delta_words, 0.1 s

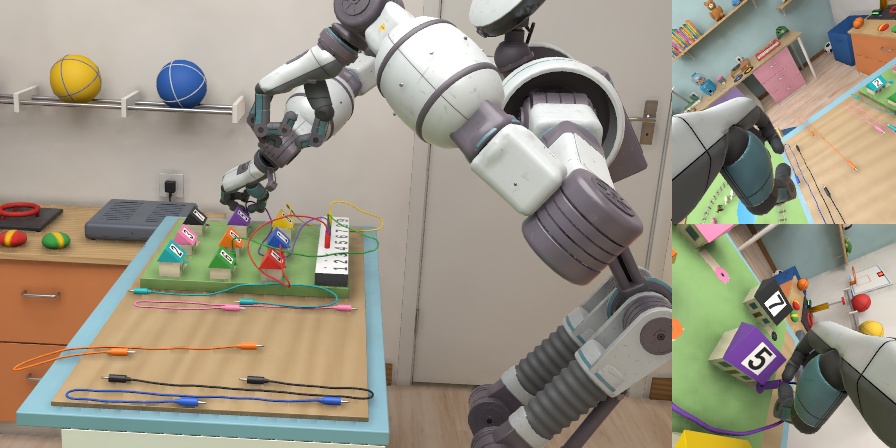R -197 611 2156, 13 84 53, -97 0 24, 0, tips 25 45 134, 27 71 135, 8 54 93. L -62 282 1355, 0 100 0, 99 0 -11, 8, tips 24 -39 133, 26 -79 135, 9 -54 93. Base. Camera 688, 1 28 96, 100 -5 0

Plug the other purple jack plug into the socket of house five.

R down 1t499501500i500496500m500500500 L right 0 open 1t500500500i500500500m500500499 B500500500
